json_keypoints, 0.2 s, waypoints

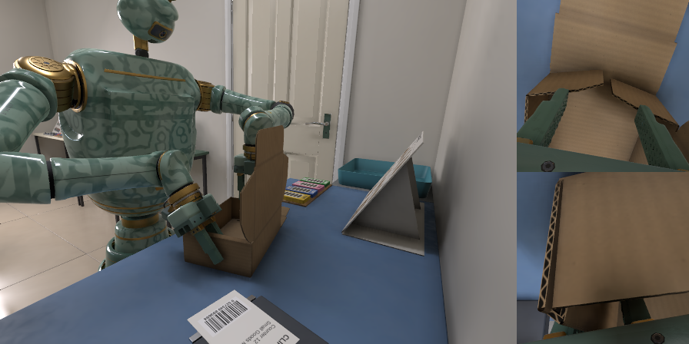R 513 -123 36, 60 11 -79, -26 96 -6, 27. L 443 96 82, 0 0 -100, 96 26 0, 70. Base. Camera 841 -467 328, -55 80 -24, 82 57 2
{"right": {"points": [441.2, -135.4, 131.4, 519.2, -145.1, 37.7, 507.1, -100.0, 34.7]}, "left": {"points": [443.2, 95.7, 201.6, 486.4, 108.0, 81.6, 400.0, 84.4, 81.5]}, "base": [0.0, 0.0, 0.000]}

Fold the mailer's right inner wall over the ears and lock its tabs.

{"right": {"points": [440.9, -133.5, 122.6, 522.1, -153.7, 32.6, 508.6, -103.2, 24.6]}, "left": {"points": [445.6, 97.1, 194.2, 487.9, 109.4, 73.8, 400.8, 85.7, 74.6]}, "base": [-0.2, -0.1, 0.000]}
